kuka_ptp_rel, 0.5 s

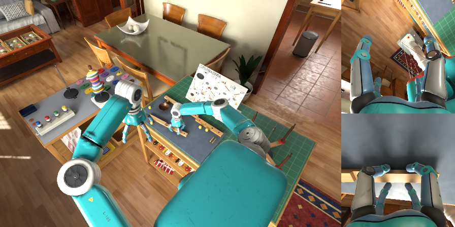R joints 53 46 -72 59 -101 65 59, 524 -376 26, 1 0 -100, -81 58 -1, 50, tips 0 -31 123, 32 0 123, 0 32 123, -31 0 123. L joints 111 24 -65 74 -71 105 -13, 419 -14 493, 0 0 -100, -1 -100 0, 126, tips 0 73 123, 73 0 123, 0 -73 123, -73 0 123. Torso joints 556. Base. Camera -6 231 1133, 45 -47 -76, -74 -68 -2

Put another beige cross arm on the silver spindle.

R: PTP_REL {A1 -0.24, A2 -0.36, A3 -0.06, A4 -0.62, A5 -0.04, A6 -0.38, A7 -0.30}
R: GRIP(50.6)
